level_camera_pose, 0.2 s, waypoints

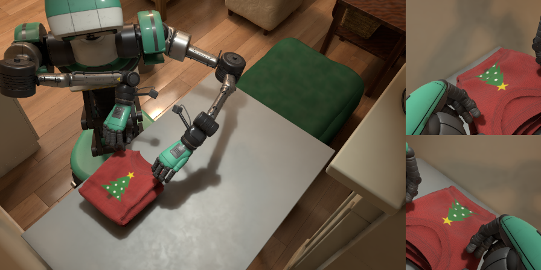R -208 1063 674, 9 95 -30, -41 -24 -88, 23, tips 15 28 124, 21 65 125, 4 66 126, -13 67 122, -28 68 109. L -78 1061 578, -28 96 -5, 67 23 70, 23, tips 15 -28 125, 21 -66 125, 4 -66 125, -13 -66 122, -28 -68 109. Base. Camera 1952, 4 83 56, 100 -5 0
R448766418509595470459476412023t500500500i500500500m500500500r500500500l500500500 L480765394472596495567523570023t500500500i500500500m500500500r500500500l500500500 B500500500

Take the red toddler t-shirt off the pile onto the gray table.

L480765394472596495567524571023t500500499i500500501
